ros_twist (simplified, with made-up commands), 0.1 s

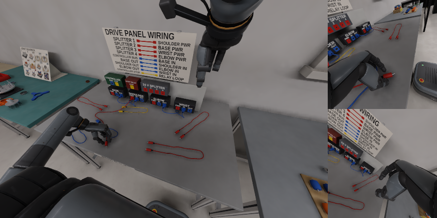R 436 28 443, 0 0 -100, 100 0 0, 16, tips 17 24 124, 26 69 125, 6 44 75, -13 40 67. L 320 463 17, -22 -27 -94, -73 68 -3, 10, tips 17 -28 124, 25 -65 125, 6 -44 75, -13 -40 67. Base. Head 20 44. Camera 127 28 598, 67 25 -70, 35 -94 0

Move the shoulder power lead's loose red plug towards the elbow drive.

right_twist: {linear: {x: 0.000, y: 0.000, z: 0.000}, angular: {x: 0.00, y: 0.00, z: 0.00}}
right_gripper: {position: 0.016}
right_thumb: {thumb_x: 0.000, thumb_y: 0.000, thumb_z: 0.000}
right_index: {index_x: 0.000, index_y: 0.000, index_z: 0.000}
right_middle: {middle_x: 0.000, middle_y: 0.000, middle_z: 0.000}
right_ring: {ring_x: 0.000, ring_y: 0.000, ring_z: 0.000}
left_twist: {linear: {x: 0.000, y: 0.000, z: 0.000}, angular: {x: 0.00, y: 0.00, z: 0.00}}
left_gripper: {position: 0.009}
left_thumb: {thumb_x: -0.001, thumb_y: -0.014, thumb_z: 0.000}
left_index: {index_x: 0.004, index_y: 0.015, index_z: -0.001}
left_middle: {middle_x: 0.000, middle_y: 0.000, middle_z: 0.000}
left_ring: {ring_x: 0.000, ring_y: 0.000, ring_z: 0.000}
cmd_vel: {linear: {x: 0.000, y: 0.000}, angular: {z: 0.00}}
head: {pan: 0.00, tilt: 0.00}
